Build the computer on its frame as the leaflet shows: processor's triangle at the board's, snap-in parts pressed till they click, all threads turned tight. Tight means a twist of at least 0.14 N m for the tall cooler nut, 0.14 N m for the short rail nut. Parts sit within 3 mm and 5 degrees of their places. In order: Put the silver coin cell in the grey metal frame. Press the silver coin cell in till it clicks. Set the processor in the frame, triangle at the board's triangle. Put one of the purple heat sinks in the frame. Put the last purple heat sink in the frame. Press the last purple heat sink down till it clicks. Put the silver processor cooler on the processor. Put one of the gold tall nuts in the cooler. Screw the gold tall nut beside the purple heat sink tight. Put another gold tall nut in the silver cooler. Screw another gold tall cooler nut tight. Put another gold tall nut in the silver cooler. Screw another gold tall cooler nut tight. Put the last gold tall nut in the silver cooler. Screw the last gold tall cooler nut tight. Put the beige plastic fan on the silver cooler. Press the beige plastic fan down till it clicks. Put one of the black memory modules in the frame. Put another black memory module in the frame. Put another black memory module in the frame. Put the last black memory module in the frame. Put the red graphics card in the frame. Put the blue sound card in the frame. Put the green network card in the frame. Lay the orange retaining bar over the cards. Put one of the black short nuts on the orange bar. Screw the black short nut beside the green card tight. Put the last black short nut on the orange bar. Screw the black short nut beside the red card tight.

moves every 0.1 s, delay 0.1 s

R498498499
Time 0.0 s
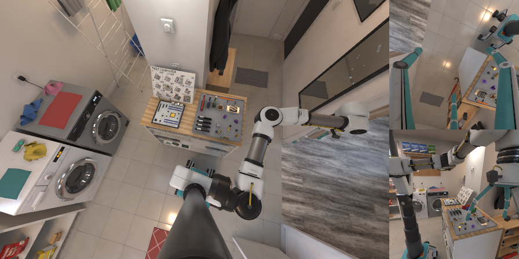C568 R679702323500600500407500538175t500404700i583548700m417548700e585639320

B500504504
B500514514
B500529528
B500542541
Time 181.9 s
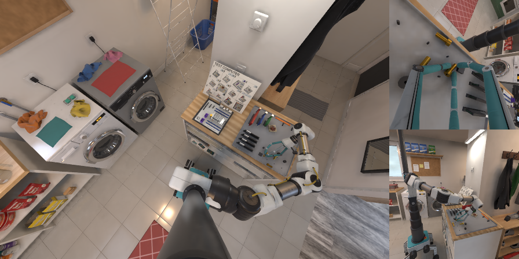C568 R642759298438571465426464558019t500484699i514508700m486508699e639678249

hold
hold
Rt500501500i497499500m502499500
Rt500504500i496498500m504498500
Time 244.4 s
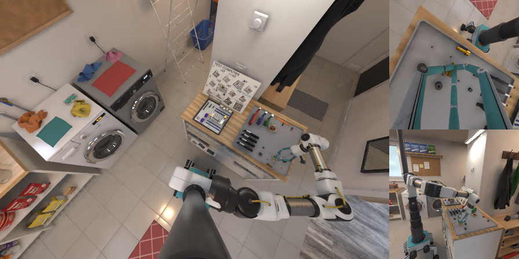C568 R657755290462590479421480558000t500492699i504502699m494503699e644660226

R499503507488476515500m494504501
R499503506489477515500t500498500
R498502504491481513500
R498501503492486511500
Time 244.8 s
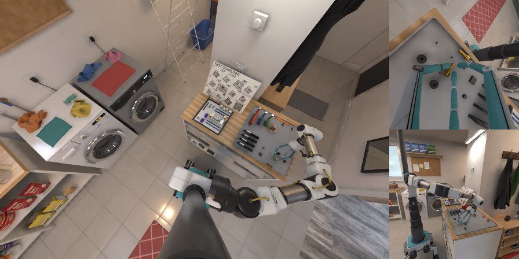C568 R657756290456579457412472538019t500484699i514508699m487508699e642666247

R498500502495491507500
hold
hold
R498498498
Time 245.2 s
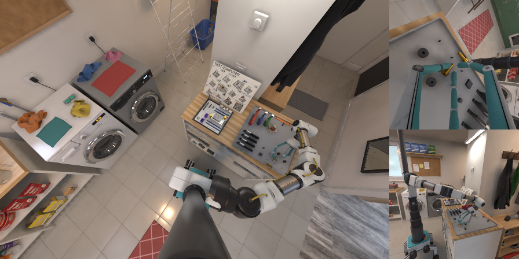C568 R657756290454571446411465529019t500484699i514508699m486508700e638670259

hold
hold
R498502499500499500500
R499507497
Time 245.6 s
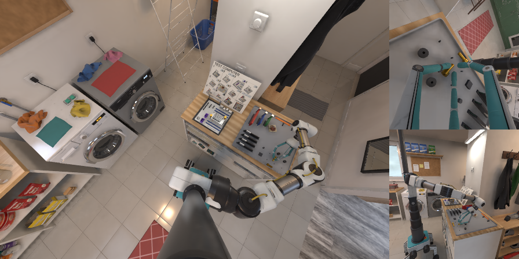C568 R657756290455571446411465529019t500484699i514508699m486508700e638671259

R499510497
R499510498
R498506499
hold
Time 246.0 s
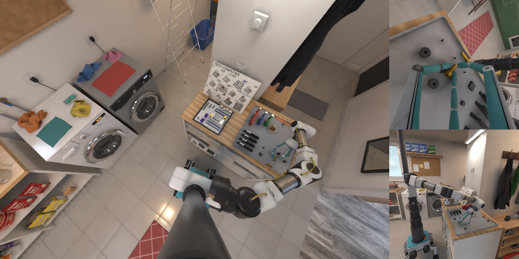C568 R657760290455571446411464528019t500484699i514508699m486508700e637672261

hold
Rt500503500i497498500m503498500
Ri496498500m504497500
Rt500504501i496498500m504497500
Rt500504501i496498500m501500500
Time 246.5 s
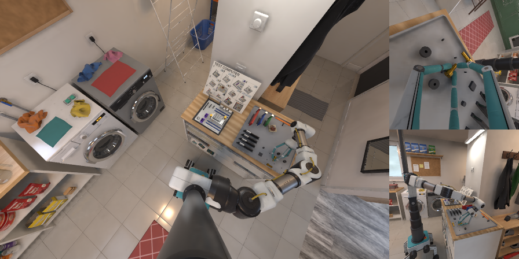C568 R657760290455571446411465528014t500487699i512507699m489507700e637673261

Rt500498500i496498500
Ri496498500
Ri496498500
Ri496497500
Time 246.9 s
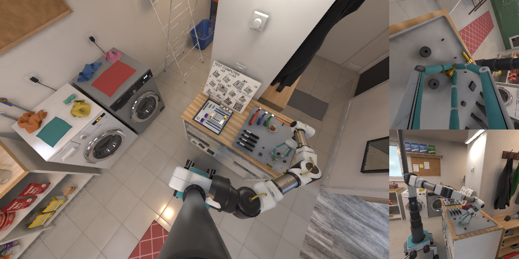C568 R657760290455571446411465528010t500487699i507504699m489507700e637673261

Rt500503499i496497498m505496498
Rt500506499i494496497m508494497
hold
Rt500502499i496498498m505497498
Rt500502499
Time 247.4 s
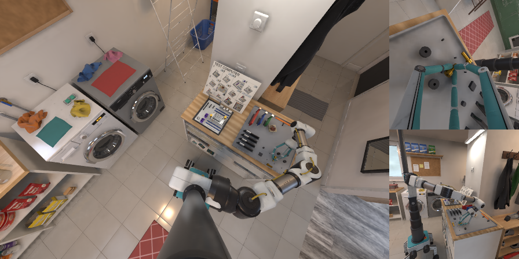C568 R657760290455571446411465528007t500488699i506503699m491506699e637673261

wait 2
R498493499t500503499i495498498m505496498
R498487499501499499500t500504499i494497498m506495498e502492496
R498484497507499494500i496498499e513479474
R497484495514500488500t500505498m506495497e519471447
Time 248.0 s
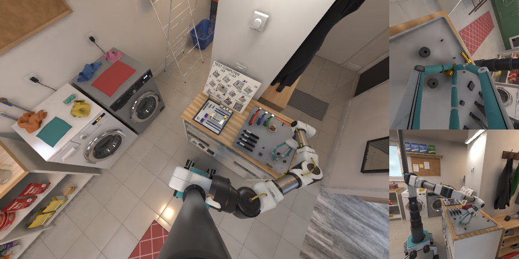C568 R657759290456571446410465527005t500488699i504502698m491506699e638672260

R494486492520500483500
R492487491525501480500t500506498i496498499m507494497
R491489491529500478500t500507498i495497498m509493496
R490490491532500476500m509492496
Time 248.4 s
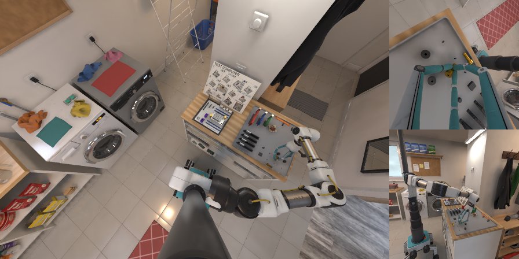C568 R657756289474590465404480520004t500489698i503502698m492506699e644662236

R489492490533500475500t500505499i493497497m508495497
R488495489533500475500
R488498491528500479500t500500502i499500502m501501502
R491499494518499487500t500501502m502500502
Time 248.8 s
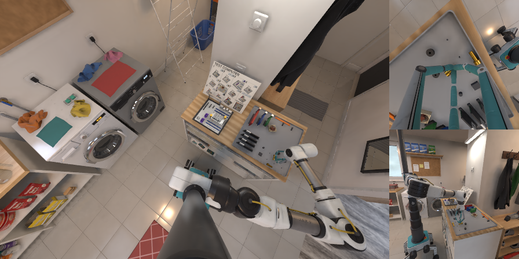C568 R657755289504600502401504517000t500492698i503501698m494502698e640655204

Rt500503501m503499501
R498499500t500506500m504498499
Rt500504498i494497497m506497497
Rt500506497i492496496m508495496
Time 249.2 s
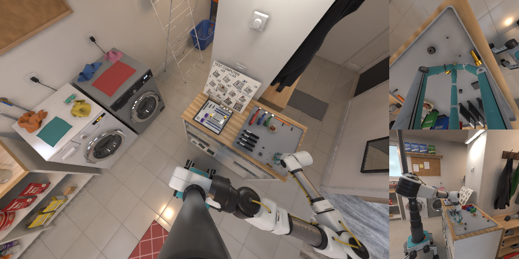C568 R656755289512598513402510516000t500494700i504503701m494503701e637652193

R499499500500502500500t500505498i493496497m508495497
R501499503500511503500t500500499i499499498m502499498
R502500507499523506500t500491500i508505499m494504499
R505501511498537508500t500487500i513508500m488507500
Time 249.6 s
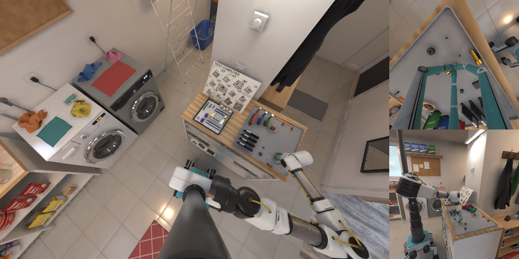C568 R657755289511599513403508524000t500492699i505502700m494503699e637653194

R506502513496545510500m489507501
R506501514496547509500t500495500
R505501512496543508500
R503500510496535506500
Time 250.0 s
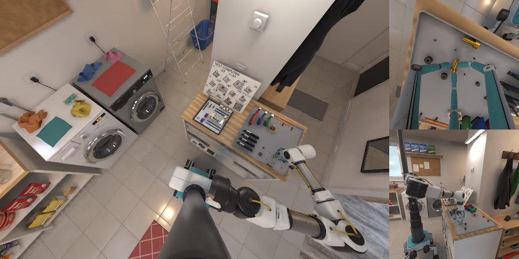C568 R658756293504600505427500569027t500480699i517510700m483510700e640655202

R502500507496526504500
R501499504498515502500
hold
R499498499500502500500
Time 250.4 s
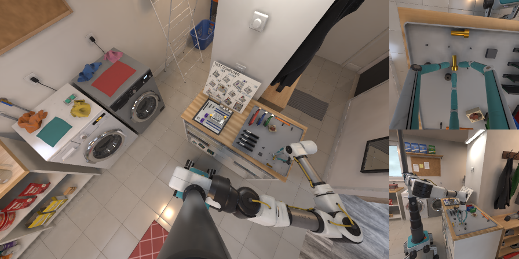C568 R659756295500600500450500587028t500480699i517510700m483510700e641657208

hold
hold
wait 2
R499499500
hold
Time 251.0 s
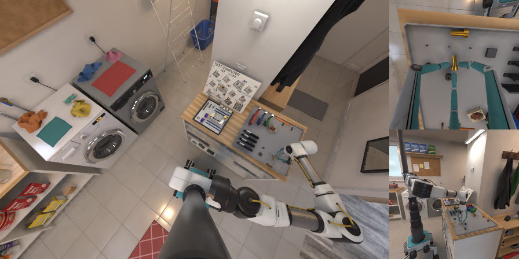C568 R659756295500600500451500587028t500480699i517510700m483510700e642657208

hold
hold
R498504500500496500500
R497510500500493500500
R497513500500493500500
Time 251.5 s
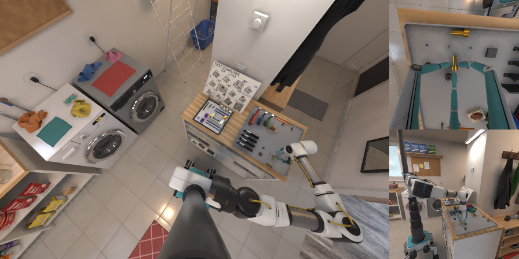C568 R660757295500600500450500587028t500480699i517510700m483510700e642657209

R497511499
R498507499
hold
hold
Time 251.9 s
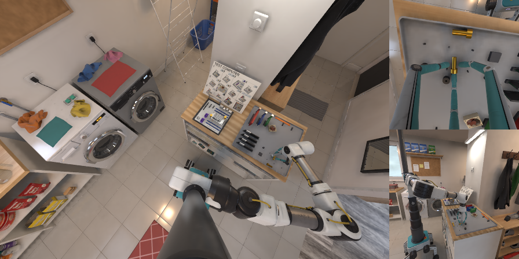C568 R659761295500600500445500584028t500480699i517510700m483510700e642658210

Rt500503500i497498500m503498500
Rt500505500i495497500m505497500
Rt500505500i495497500m505497500
Rt500505500i495497500m505497500
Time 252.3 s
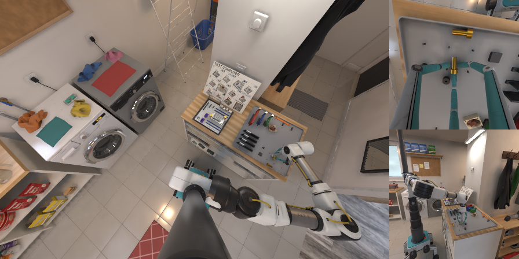C568 R659761295500600500445500584022t500483699i515508700m485509700e642658210

Rt500505500i495497500m505497500
Rt500499500i499499500m501499500
Rt500504498i493496497m508495497
Rt500510496i486493494m514492494
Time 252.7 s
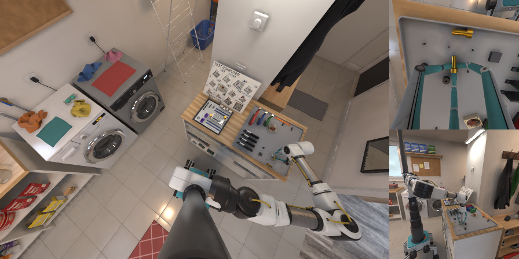C568 R659761295500600500445500584015t500486700i512506700m488507701e642658210

Rt500514495i482491492m519489492
hold
hold
R497496499500503499500
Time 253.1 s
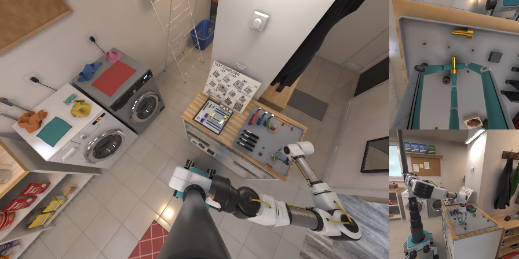C568 R659762295500600500445500584011t500488698i510505699m489507700e642658210

R496493497500508500500i483493493
R494492496500520500500
R494494494500531500500
R493497494500536500500
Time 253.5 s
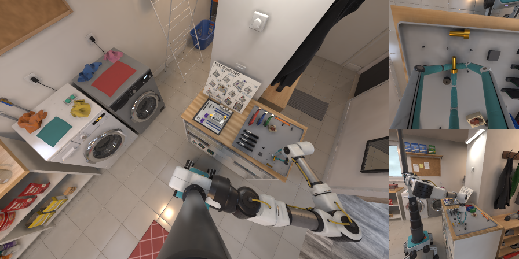C568 R658760295500600500453500588011t500488698i510505699m489506700e642657209

R494499494500534500500
R494502496500523500500
R496504496500512500500t500508497i487494495m514492494
R497503498t500503499i496498498m505497498
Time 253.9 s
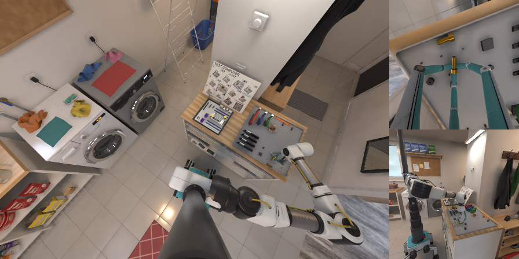C568 R657760293500600500491500600011t500488698i510505699m489506700e641657207

Rt500499500i501500500m499500500
Rt500499500i501501500m499501500
Rt500498500i501501500m499501500
Rt500498500i502501500m498501500
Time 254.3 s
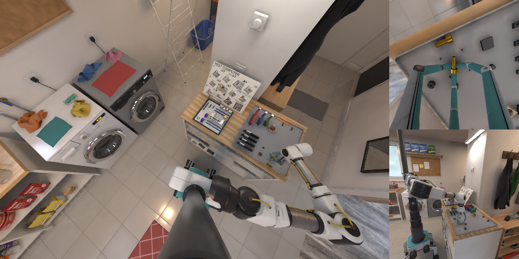C568 R656761293500600500494500600015t500487698i512506699m487507700e641657207

Rt500495500i505503500m495503500
Rm496502500
Rt500497501i503502500
hold
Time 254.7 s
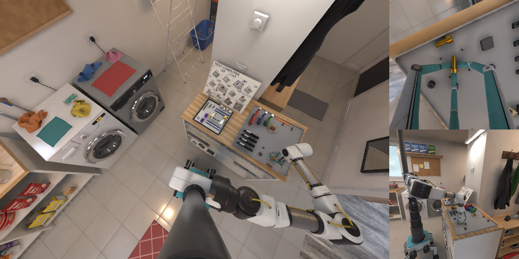C568 R656761293500600500494500600025t500482698i516509699m483510700e641657207

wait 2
R498490499499498501500i499500500m502499499
R499482499497494504500t500505498i494497498m508496497
R500481500494483511500t500502500i498499500m503499500
R502487501491472519500t500502500i498499500m502499500e507503533
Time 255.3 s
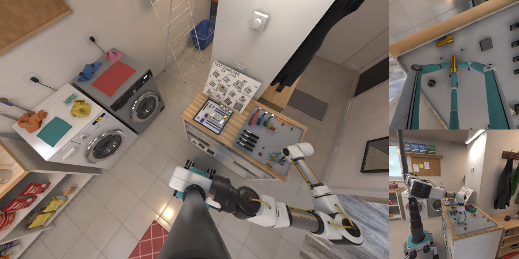C568 R656759292499600499492501600022t500482699i515509699m486508699e641657207

R502494502490463527500t500506499i492496498m507496498
R502496503492460532500t500501500i499500500m501499500
R501497503495460535500t500498501i503501501m497501501
R501497503498462536500i505502502
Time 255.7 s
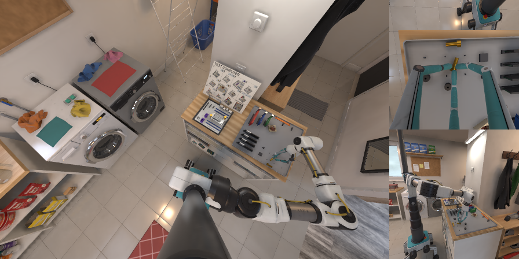C568 R656756292474595483454503589010t500487698i509506698m491505698e644659221

R500499502501466534500
R499500501502472530500
R498503499503480523500
R498504499502487516500
